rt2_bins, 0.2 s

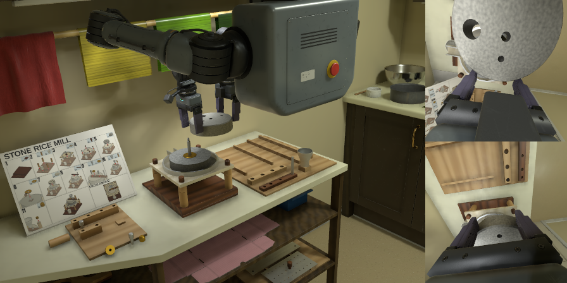R 401 -74 295, 0 5 -100, -100 -5 0, 81. L 397 92 294, -1 -5 -100, -100 -1 1, 81. Base. Camera -760 797 776, 77 -52 -37, -58 -81 -6

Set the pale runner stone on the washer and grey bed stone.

0 128 128 128 128 128 128 38 128 128 128 128 128 128 40 124 158 128
